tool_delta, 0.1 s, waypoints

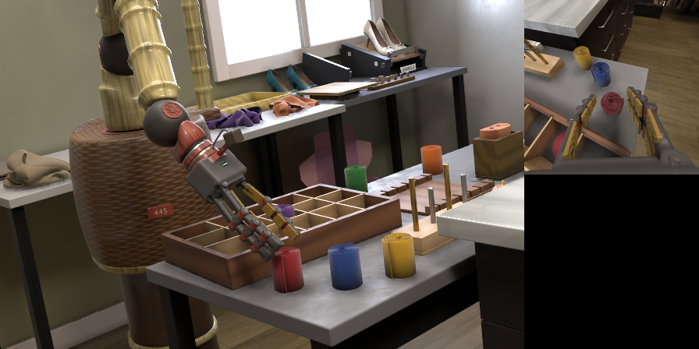R -29 408 1284, 60 73 -34, -49 1 -87, 64. Camera 498, -3 23 97, 99 14 0

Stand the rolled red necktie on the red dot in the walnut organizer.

R493500507500501501500
